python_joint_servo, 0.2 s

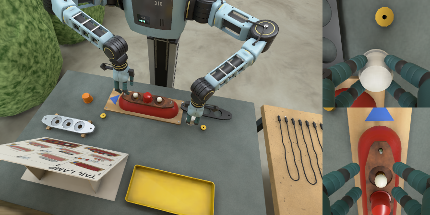R joints 108 20 -110 99 -75 74 70, 436 -29 975, 0 -1 -100, -100 -8 0, 40, tips 18 -28 131, 19 28 132, -19 29 131, -19 -28 131. L joints 95 64 -112 104 -92 73 44, 455 309 888, -1 0 -100, 100 8 -1, 20, tips 19 17 130, 19 -19 131, -19 -20 131, -19 19 131. Torso joints 710. Base. Camera 854 266 1570, -51 -14 -85, -29 96 1
right.servo_j([1.891, 0.344, -1.928, 1.730, -1.303, 1.298, 1.216])
right.gripper.move(0.040)
right.move_thumb(0.018, -0.028, 0.131)
right.move_index(0.019, 0.028, 0.132)
right.move_middle(-0.019, 0.029, 0.131)
right.move_ring(-0.019, -0.028, 0.131)
left.servo_j([1.666, 1.126, -1.956, 1.822, -1.602, 1.271, 0.775])
left.gripper.move(0.020)
left.move_thumb(0.019, 0.017, 0.130)
left.move_index(0.019, -0.019, 0.131)
left.move_middle(-0.019, -0.020, 0.131)
left.move_ring(-0.019, 0.019, 0.131)
torso.move(0.710)
base.move(0.000, 0.000, 0.000)

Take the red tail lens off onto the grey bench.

right.servo_j([1.860, 0.140, -1.882, 1.592, -1.282, 1.304, 1.291])
right.move_ring(-0.019, -0.029, 0.131)
left.servo_j([1.608, 1.107, -1.974, 1.784, -1.637, 1.205, 0.769])
left.gripper.move(0.005)
left.move_thumb(0.018, 0.009, 0.127)
left.move_index(0.019, -0.005, 0.126)
left.move_middle(-0.019, -0.004, 0.125)
left.move_ring(-0.019, 0.004, 0.125)
